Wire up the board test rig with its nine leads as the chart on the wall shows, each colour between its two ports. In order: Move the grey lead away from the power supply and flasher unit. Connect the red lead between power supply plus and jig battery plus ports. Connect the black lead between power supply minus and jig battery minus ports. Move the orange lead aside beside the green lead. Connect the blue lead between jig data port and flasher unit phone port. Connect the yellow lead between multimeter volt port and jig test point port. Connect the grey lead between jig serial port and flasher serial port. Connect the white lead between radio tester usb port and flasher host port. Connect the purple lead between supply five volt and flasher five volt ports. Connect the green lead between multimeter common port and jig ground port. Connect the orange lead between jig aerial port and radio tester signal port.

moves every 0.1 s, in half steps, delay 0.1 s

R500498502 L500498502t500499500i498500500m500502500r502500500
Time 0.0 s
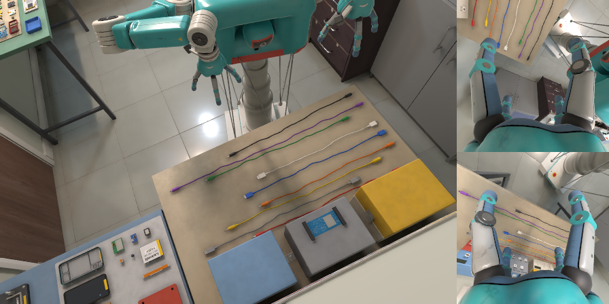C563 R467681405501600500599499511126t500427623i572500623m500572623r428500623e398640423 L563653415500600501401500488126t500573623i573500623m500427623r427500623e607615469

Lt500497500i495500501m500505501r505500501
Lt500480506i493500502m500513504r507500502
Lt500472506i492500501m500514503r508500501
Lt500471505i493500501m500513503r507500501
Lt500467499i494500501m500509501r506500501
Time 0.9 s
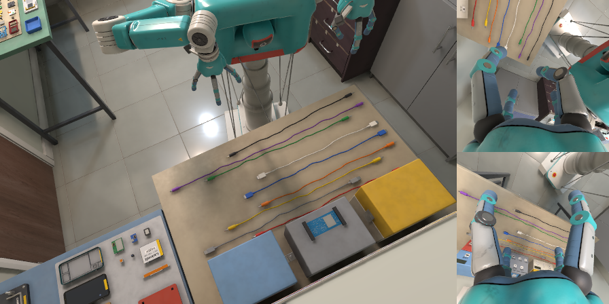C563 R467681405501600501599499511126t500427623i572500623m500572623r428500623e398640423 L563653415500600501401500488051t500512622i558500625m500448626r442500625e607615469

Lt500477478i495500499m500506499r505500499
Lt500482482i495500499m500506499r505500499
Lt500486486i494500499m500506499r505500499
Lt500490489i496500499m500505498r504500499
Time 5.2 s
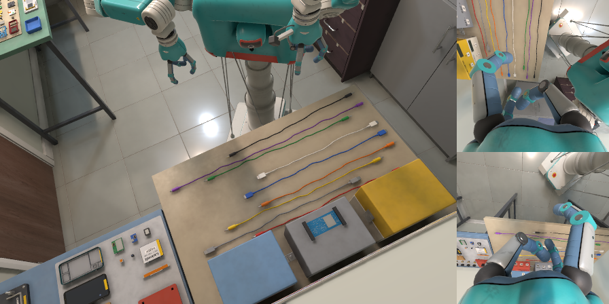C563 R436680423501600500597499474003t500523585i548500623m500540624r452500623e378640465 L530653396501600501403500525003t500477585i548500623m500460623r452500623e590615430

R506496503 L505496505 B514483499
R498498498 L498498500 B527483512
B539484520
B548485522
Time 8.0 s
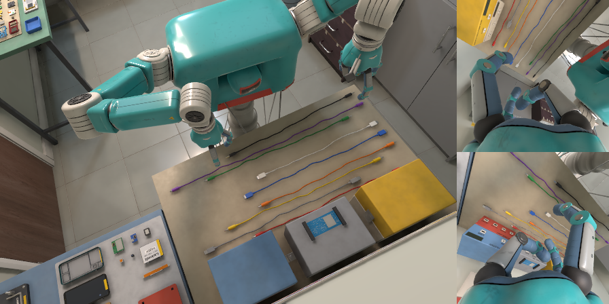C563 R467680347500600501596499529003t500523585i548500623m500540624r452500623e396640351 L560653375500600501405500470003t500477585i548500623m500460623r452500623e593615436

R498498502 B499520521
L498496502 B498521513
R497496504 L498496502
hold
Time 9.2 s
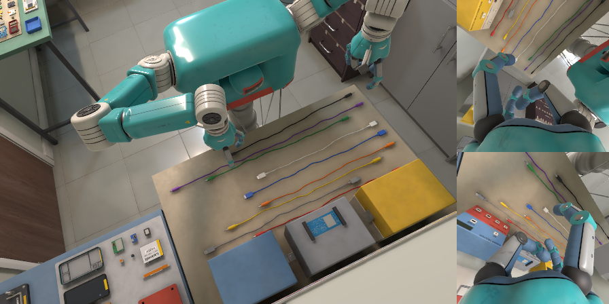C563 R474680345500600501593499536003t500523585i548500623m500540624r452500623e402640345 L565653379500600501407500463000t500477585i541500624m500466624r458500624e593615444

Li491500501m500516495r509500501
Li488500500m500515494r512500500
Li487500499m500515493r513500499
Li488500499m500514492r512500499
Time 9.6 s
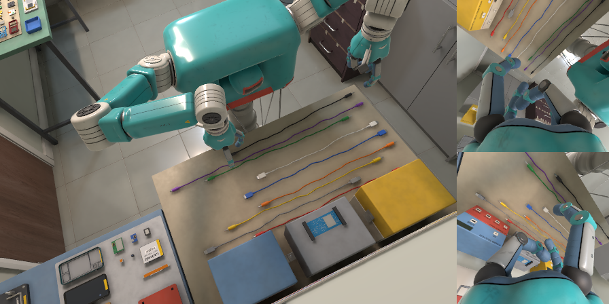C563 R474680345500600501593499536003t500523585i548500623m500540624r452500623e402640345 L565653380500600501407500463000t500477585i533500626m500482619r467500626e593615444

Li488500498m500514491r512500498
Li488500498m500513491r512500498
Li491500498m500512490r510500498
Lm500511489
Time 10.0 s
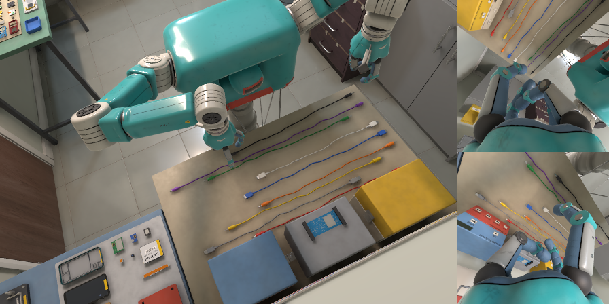C563 R474680345500600501593499536003t500523585i548500623m500540624r452500623e402640345 L564653380500600501407500463000t500477585i520500625m500497611r480500625e593615444

Ri491500500m500492500r509500500 Li497500499m500511489r503500499
Ri489500502m500493503r511500502 Lm500510489
Ri493500503m500488499r507500503 Lm500510489
Ri493500503m500484496r507500503 Lt500499500m500510488
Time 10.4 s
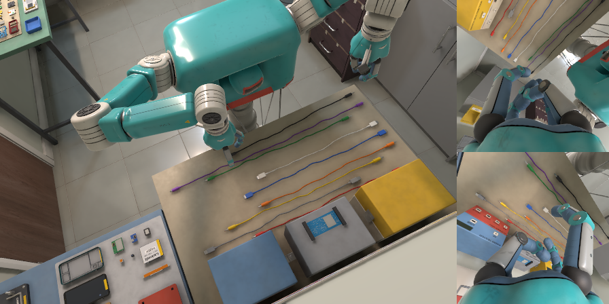C563 R474680345500600501593499536000t500523585i543500623m500536624r457500623e402640345 L564653380500600501407500463000t500478584i514500623m500501605r487500623e593615444

Ri491500502m500483496r509500502
Ri489500500m500484494r511500500 Lm500509488
Ri487500499m500485493r513500499 Lt500499502m500509488
Ri487500499m500485492r513500499
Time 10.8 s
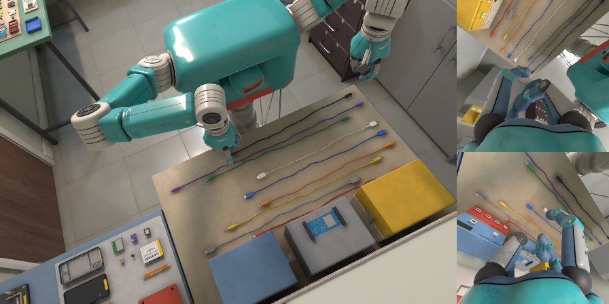C563 R474680345500600501593499536000t500523585i534500626m500519621r466500626e402640345 L565653380500600501407500463000t500478583i514500623m500503602r487500623e593615444

Ri488500498m500486491r512500498 Lm500509488
Ri488500498m500487491r512500498
Ri490500498m500488490r510500498 Lm500508488
Rm500488489 Lt500499503
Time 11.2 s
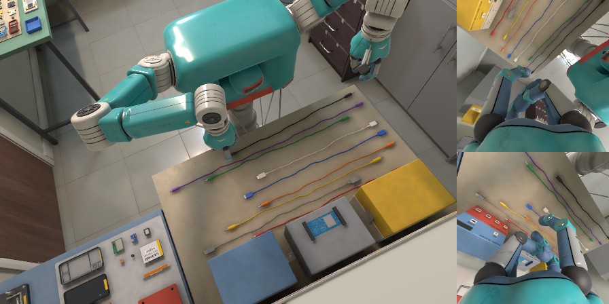C563 R474680345500600501593499536000t500523585i520500625m500504612r480500625e402640345 L565653380500600501407500463000t500478582i514500623m500503599r487500623e593615444

Rm500489489
Rm500489489 Lt500500503
Rm500490489 L496498501
Rm500490489 L492500499497502504500
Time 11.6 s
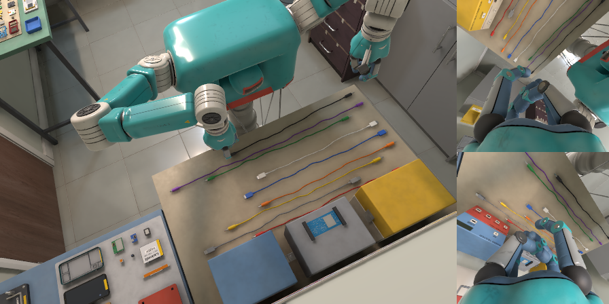C563 R474680345500600501593499536000t500522583i514500623m500498605r486500623e402640345 L564653380500600501407500463000t500477581i514500623m500503599r487500623e593615444

Rt500501501m500491488 L484504498497506510500t500500504m500508488
Rm500491488 L477508494496508514500e502502500
Rt500501501m500491488 L469510493494508515500e502500502
Rm500491488 L461510492493510519500e504502503
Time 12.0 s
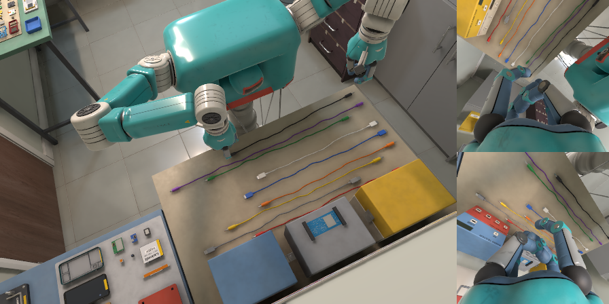C563 R473680345500600501593499536000t500522583i514500623m500497602r486500623e402640345 L562654379495600499406495466000t500477581i514500623m500504598r487500623e593616444

Rt500501503m500491488 L453512491492512525500e506506501
L447512488489512531500e508508501
Rm500492488 L441510489487512534500t500500504e510508503
L435506488484512536500e510506503
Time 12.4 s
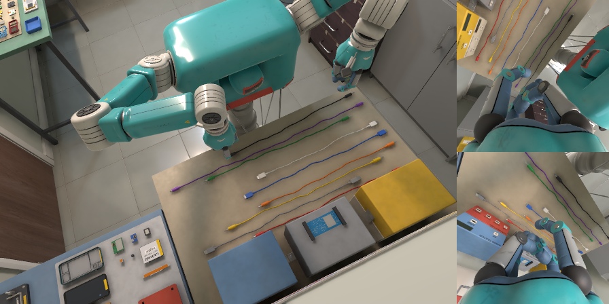C563 R473680345500600501593499536000t500523582i514500623m500496599r486500623e402640345 L550658376475597493406475476000t500476581i514500623m500504598r487500623e594616444

Rm500492488 L431502488484510538500e510508501
Rm500492488 L429498487482506542500e512510504
L433492486481500544500e512510504
Rt500500503 L438486483481496546500e512510504
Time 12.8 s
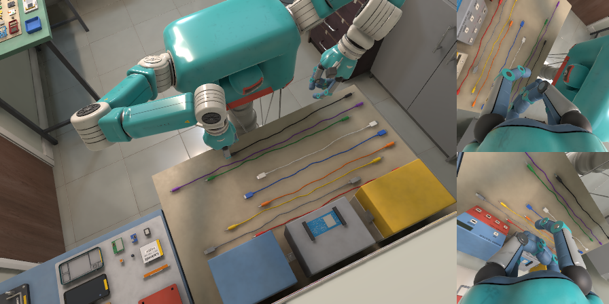C563 R473680345500600501593499536000t500523581i514500623m500496598r486500623e402640345 L535659372448584484417446487000t500476581i514500623m500504597r487500623e596618444

L444482479481492544500e512510504
Rt500500504 L451478474479486543500e514512502
Rm500492488 L462478472479480543500m500507489e514512504
L478480468484474540500e514512504
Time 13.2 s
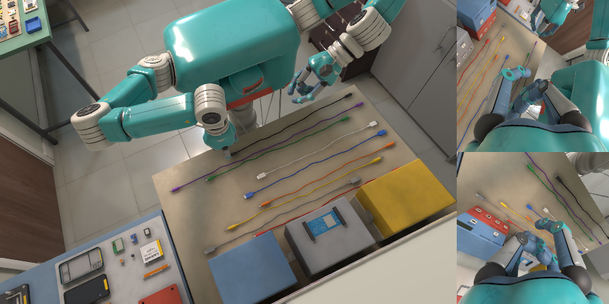C563 R473680345500600501593499536000t500523581i514500623m500496597r486500623e402640345 L522655367425559469440420493000t500477581i514500623m500504597r487500623e598620445

L493484465486466536500e514512504
L506492462487460530500t500500504e512512504
L520504459496454528500e510512501
L531514456512446530500
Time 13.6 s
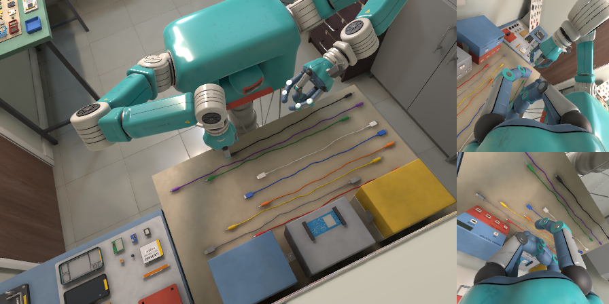C563 R473680345500600501593499536000t500523580i514500623m500495597r486500623e402640345 L519651358423533445466407491000t500476581i514500623m500504597r487500623e601622446

L537528455525440536500
Rt500500504 L544544460535436538500e499506482
L553562470539432534500e497504479
L559574485541432526500e495504479
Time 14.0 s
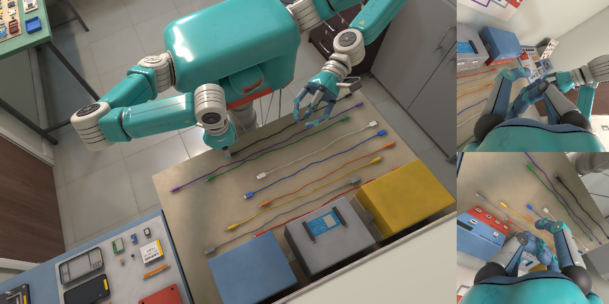C563 R473680345500600501593499536000t500523581i514500623m500495597r486500623e402640345 L528658348446528420500406467000t500476580i514500623m500504597r487500623e602624443

L565582500541434522500e495504481
L568586516540436516500e494502483
L566586532539438510500e494502483
L564582544540440504500e494504483
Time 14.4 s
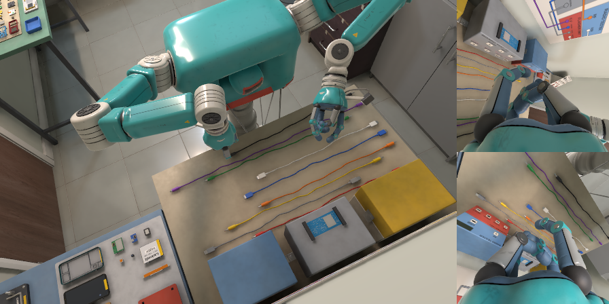C563 R473680345500600501593499536000t500523580i514500623m500495596r486500623e402640345 L543677347483548414538422449000t500476580i514500623m500504597r487500623e601625439

Rm500493489 L562576556538444500500e494504483
L555564563535450495500e494502483
L550556568534454491500e494502483
Rt500500504 L544546567530460488500e494504485
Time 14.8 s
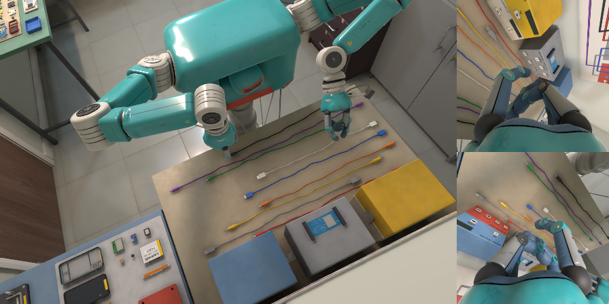C563 R473680345500600501593499536000t500523580i514500623m500495597r486500623e402640345 L556693357512568428559436450000t500476580i514500623m500504597r487500623e600626436

L540536567528464488500e494504487
L535528562524470489500e496502489
L528520557520474489500e496502489
Rt500500505 L521512548518478489500e496502489
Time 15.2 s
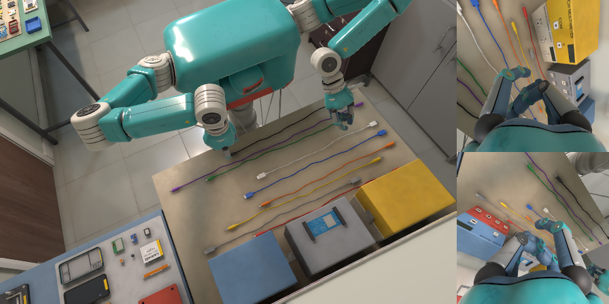C563 R473680345500600501593499536000t500523580i514500623m500495596r486500623e402640345 L567704374538581455569443455000t500476580i514500623m500504596r487500623e600627434

L517508537515484492500e497502493
L512504528511490494500e499502496
L507502519507494495500
hold
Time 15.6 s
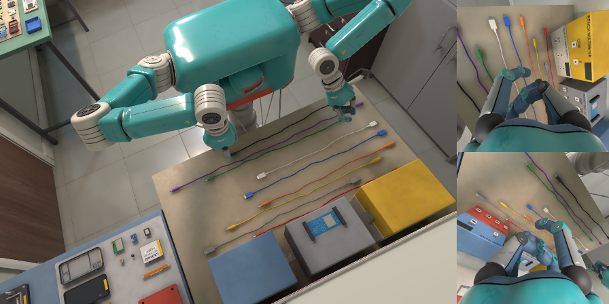C563 R473680345500600501593499536000t500523580i514500623m500495596r486500623e402640345 L572707383548582469570443458000t500476580i514500623m500504597r487500623e599627433

Rt500500504
hold
L500496502
hold
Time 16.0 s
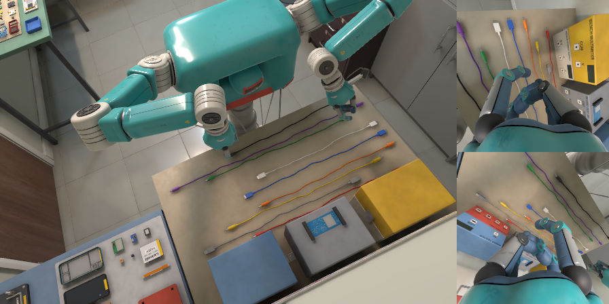C563 R473680345500600501593499536000t500523580i514500623m500495596r486500623e402640345 L572707384549582471570443458000t500476580i514500623m500504596r487500623e599627432

R496502499498494502500
R494508497493488505500t500500505 Lm500507490
R491516495491480509500
R487522492486474510500
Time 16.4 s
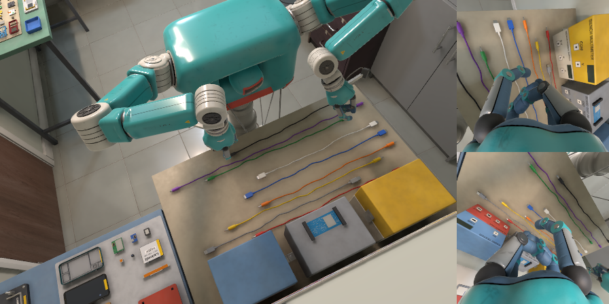C563 R473681345499600498592502540000t500523580i514500623m500495596r486500623e402640345 L572707384549582471570443458000t500476580i514500623m500504597r487500623e599627432

R485524490484472512500
R483524489484470514500
R485526490484468514500t500500504
R485526490486470512500
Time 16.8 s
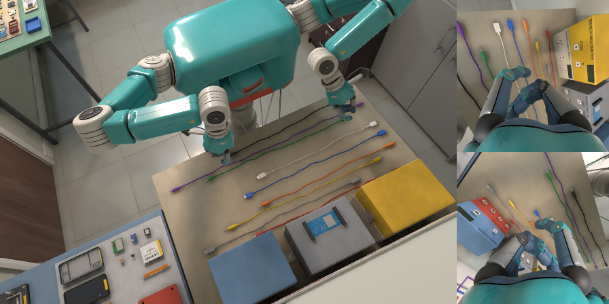C563 R470687342491599486580515558000t500523580i514500623m500495596r486500623e403642344 L572707384549582471570443458000t500476580i514500623m500504597r487500623e599627432

R485526492486470512500
R483526491484470512500
R483524489484470512500 L500498502
R485524490484470512500t500500505 Lt500500505m500507490
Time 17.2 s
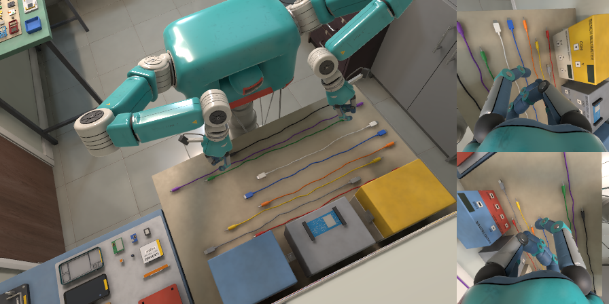C563 R466694339487595472563529572000t500523580i514500623m500495596r486500623e402644343 L572707384549582471570443458000t500476580i514500623m500505596r487500623e599627432

R485526492484472512500e494504499
R483526491484470512500 Lt500500504
R483524491486470512500
R483526489486470514500
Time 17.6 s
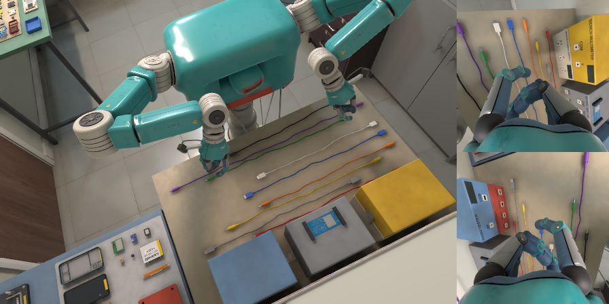C563 R463700336486590458542544580000t500524580i514500623m500495596r486500623e400646343 L572707384549582471570443458000t500476580i514500623m500504597r487500623e599627432

R485524490486474512500
R489518494489478508500t500500504 Lt500500505
R490512497491484507500
R492508497493488505500
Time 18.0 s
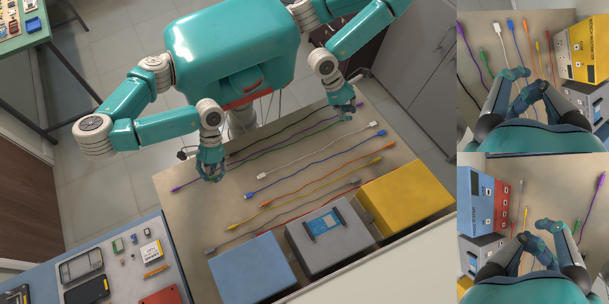C563 R460705333488584447521554581000t500524580i514500623m500495596r486500623e397649342 L572707384549582471570443458000t500476580i514500623m500504596r487500623e599627432

R496504499
Rt500500505
Lt500500504
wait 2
R501504494500504500500 L499504494500494500500
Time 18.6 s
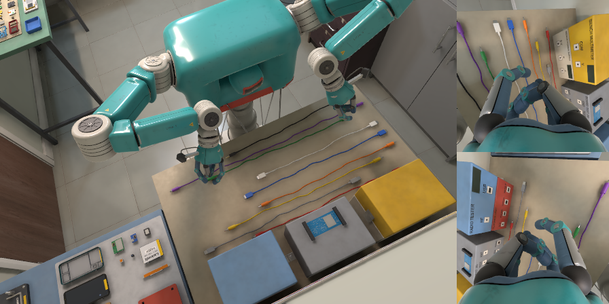C563 R459707333489582444515557581000t500524580i514500623m500495596r486500623e397650342 L572707384549582471570443458000t500476580i514500623m500504597r487500623e599627432

R502512486500512500500 L496512483500486500500
R502520476500520500500t500500504 L494520473500476500500t500500505
R503528470500526500500 L494526463498470500500
R503532466500530500500 L494532459498466500500
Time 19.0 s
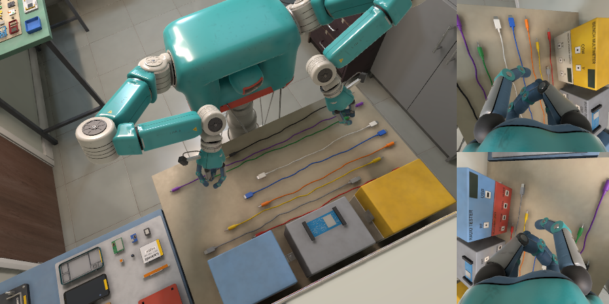C563 R459710330484582445522557579000t500524580i514500623m500495596r486500623e399652341 L571710380552582476574443466000t500476580i514500623m500505596r487500623e596628426

R503532464500532500500t500500505 L494534457500466502500
R506534460498530500500 L493534452500466502500
R505538456498530500500 L492536448500466500500
R503538454500530500500 L490538444500466500500t500501504
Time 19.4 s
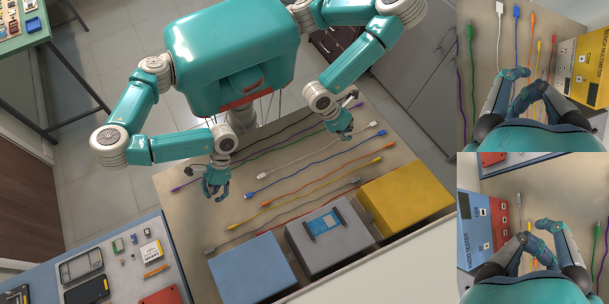C563 R460718321472582450540557571000t500524580i514500623m500495596r486500623e405657338 L571718370556582491581443487000t500476580i514500623m500504597r487500623e589635412

R503538452500530500500 L490540444498466500500
R505540452500532500500 L492540444498466500500
R505540452500532500500 L493540442500466500500t500500505
R505542450498528500500t500500504 L491542440500466500500m500507489e452558456
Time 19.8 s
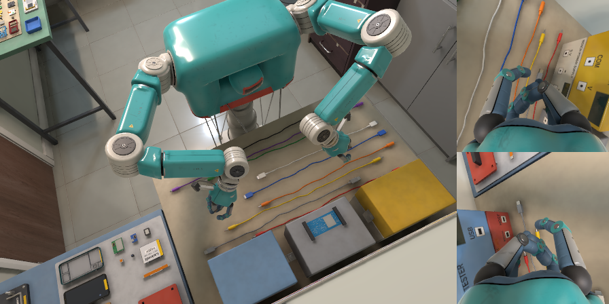C563 R461727310460582459556557560000t500524580i514500623m500495596r486500623e412665336 L569727358557582506581443509000t500477580i514500623m500505596r487500623e581646400

R504550446498528500500e539534496 L491548438498468500500e446568455
R503548452500524500500 L493548442498474500500e449572462
R504544460500516500500t500500505 L493546450500480502500
R502536472498510500500 L495536463498488502500
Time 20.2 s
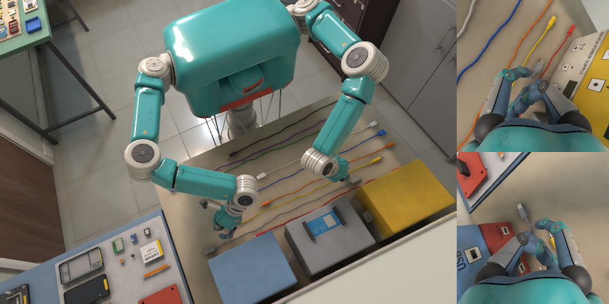C563 R462738299452582468567557547000t500524580i514500623m500495596r486500623e421672335 L567738345554582520577442528000t500476580i514500623m500505596r487500623e569661390

R499524482498506500500 L496524473498492500500
R500510490 L498512486t500500504
hold
hold
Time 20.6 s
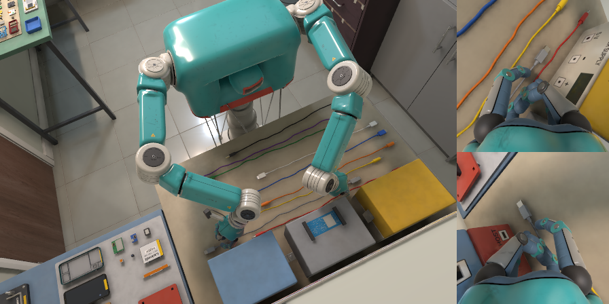C563 R462744294451582470570558542000t500524580i514500623m500495596r486500623e425677335 L567745338552582524575443533000t500476580i514500623m500505597r487500623e563671387

Lt500500505
Rt500500504
R500498502
R498498500 L504496503
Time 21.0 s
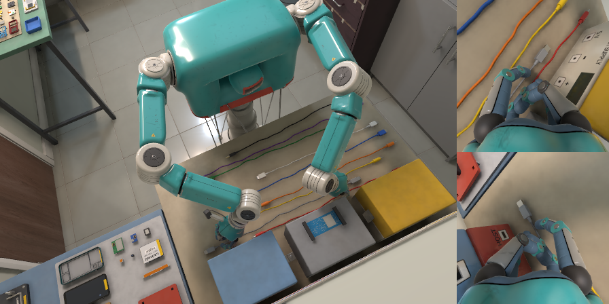C563 R462744294451582470570558543000t500524580i514500623m500495596r486500623e425677335 L567745338552582523575443533000t500476580i514500623m500505596r487500623e563671387

R489500494500496500500t500500505 L515498508
R479500489500490500500 L526500514
R468502483500484500500 L538504518
R466506481500484498500 L541506520t500500504
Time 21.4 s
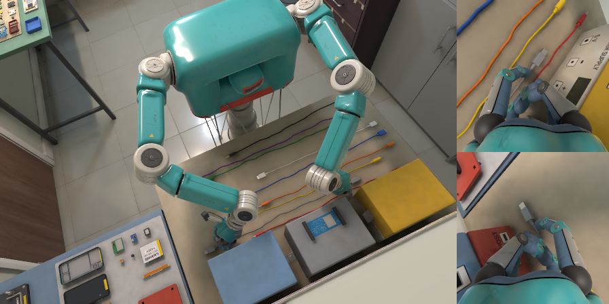C563 R460745292452582468568558545000t500524580i514500623m500495596r486500623e422677335 L570745340552582523575443533000t500476580i514500623m500505597r487500623e566670388

R474512484500490500500 L532512517
R487516492500496500500 L517516509500502500500
R496516499 L506516503t500500505
R498514502t500500504 L502514502
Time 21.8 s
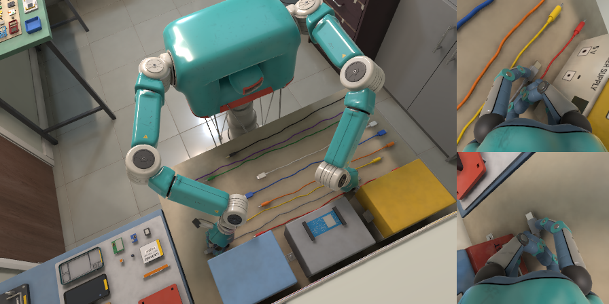C563 R455748288455582465565557551000t500524580i514500623m500495596r486500623e417678335 L577748343552582523575443532000t500476580i514500623m500505596r487500623e572670390

R500510502 L500512502
R500510502i499500499r501500499 L500510502e492504497
R500514502t500500505i498500499 L498508500r501500500
R500516502r502500499 L498508500
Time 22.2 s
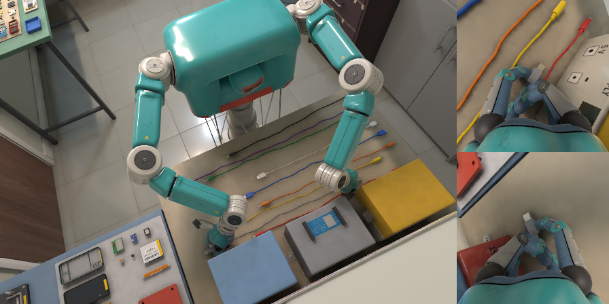C563 R455749288455582464564558550000t500524580i514500623m500495596r486500623e417679335 L577751343553582523575443532000t500476580i514500623m500505596r486500623e571672390

Ri497500500r502500500 Li499500501
Ri496500500r503500500 Lt500501504r501500501
Ri496500501r503500501
Lr502500501
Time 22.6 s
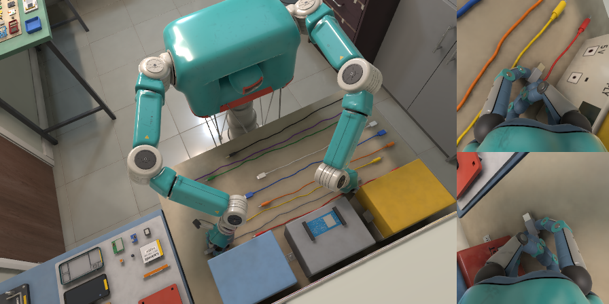C563 R455750288455581464564558550000t500524580i514500623m500495596r486500623e418680335 L577751343553582522575442533000t500476580i513500623m500505596r486500623e571672390

Lt500500505i489500496r511500496
Li485500491r515500491
Lm500507489
Li487500492r513500492
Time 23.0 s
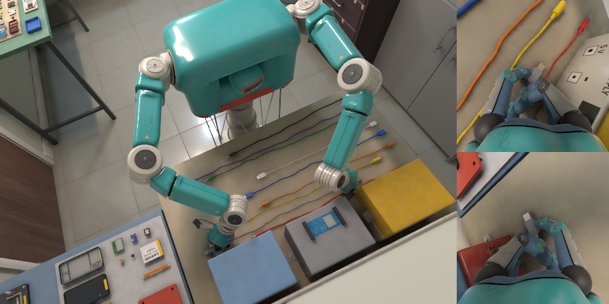C563 R455749288455581464564558550000t500524580i514500624m500495596r487500624e418680335 L577751343553582522575443533000t500476580i512500623m500505596r488500624e571672390

Li488500493r513500493
Li488500494r512500494
hold
Lt500500504
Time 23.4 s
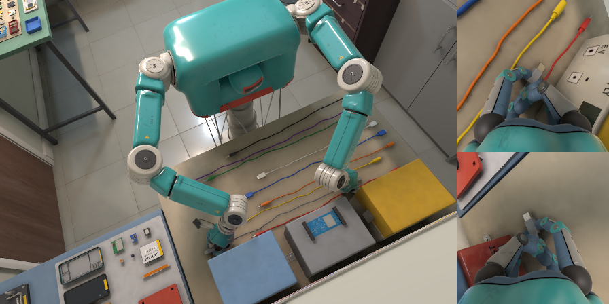C563 R455749288455581464564558550000t500524580i514500624m500495596r487500624e418680335 L577751343553582522575443533000t500476580i511500622m500505596r488500622e571672390

Lr512499494
hold
hold
Lt500500505i493500499r506500499
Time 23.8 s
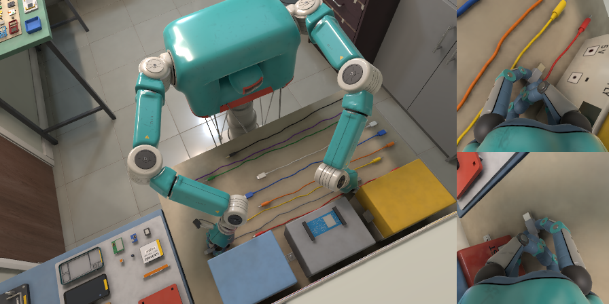C563 R455749288455581464564558550000t500524580i514500624m500495596r487500624e418680335 L577751343553582522575443533000t500476580i511500622m500505596r488500622e571672390

Li485500491r515500491
hold
hold
hold
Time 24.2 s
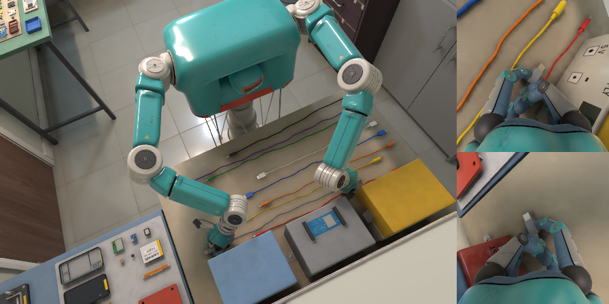C563 R455749288455581464564558550000t500524580i514500624m500495596r487500624e418680335 L577751343553582522575443533000t500476580i511500622m500505596r488500622e571672390

hold
Lt500500504
hold
hold
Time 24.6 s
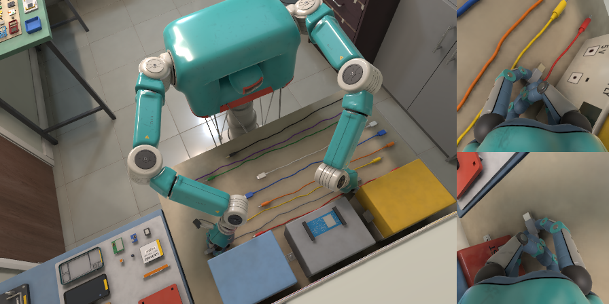C563 R455749288455581464564558550000t500524580i514500624m500495596r487500624e418680335 L577751343553582522575443533000t500476580i511500622m500505596r488500622e571672390

L498496500
R500514500 L498486500
R500512502 L498476498
R498510502 L496472497
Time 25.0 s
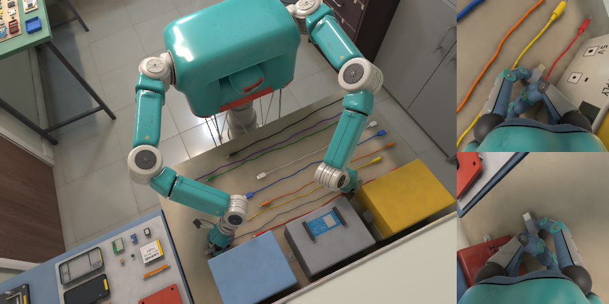C563 R455749288454581464564558550000t500524580i514500624m500495596r487500624e418680335 L577751343553582522575443532000t500476580i511500622m500505596r488500622e571671390

hold
L498492500
hold
hold
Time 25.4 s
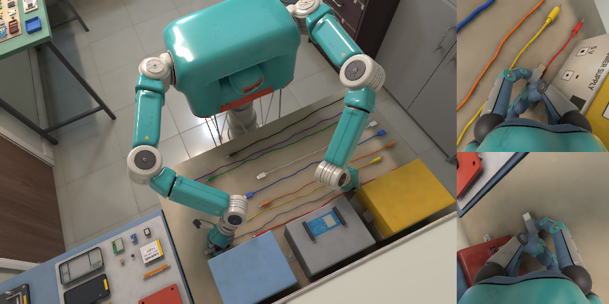C563 R455749288455582464564558550000t500524580i513500624m500495596r487500624e417679335 L576747343553582522575443532000t500476580i511500622m500505596r488500622e572669390

hold
hold
L500500498
L501500496
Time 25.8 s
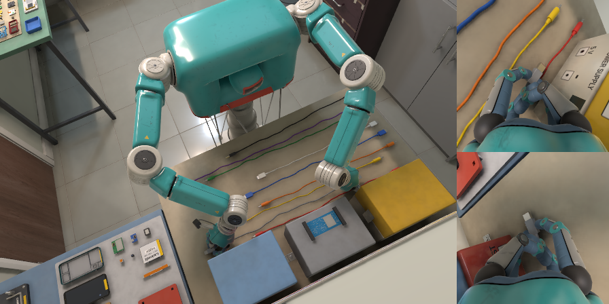C563 R455749288455582464564558550000t500524580i513500624m500495596r487500624e417679335 L576747343552582522575443532000t500476580i511500622m500505596r488500622e572668390

hold
hold
hold
Ri492500498r508500498
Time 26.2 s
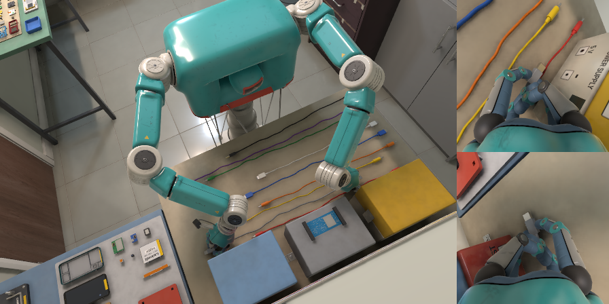C563 R455749288455582464564558550000t500524580i513500624m500495596r487500624e417679335 L577747342552582523575443532000t500476580i511500622m500505596r488500622e571669390

Ri484500491r516500491
hold
Ri485500492r514500492
R500508500i486500493r512500493
